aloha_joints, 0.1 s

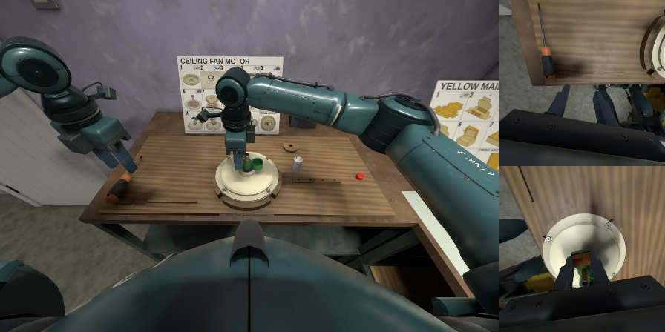R joints 85 9 -83 86 85 -96 -12, 447 31 112, 0 0 -100, 100 -2 0, 29. L joints 129 68 -121 121 104 -88 33, 372 301 175, 0 0 -100, -26 -96 0, 44. Torso joints 388. Base. Head 0 48. Camera 108 0 464, 67 0 -74, 0 -100 0
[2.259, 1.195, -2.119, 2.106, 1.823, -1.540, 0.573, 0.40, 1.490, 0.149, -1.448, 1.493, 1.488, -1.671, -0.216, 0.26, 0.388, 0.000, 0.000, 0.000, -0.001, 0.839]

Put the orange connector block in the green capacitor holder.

[2.259, 1.195, -2.119, 2.106, 1.823, -1.540, 0.573, 0.40, 1.490, 0.149, -1.448, 1.492, 1.488, -1.671, -0.217, 0.38, 0.388, 0.000, 0.000, 0.000, -0.002, 0.837]
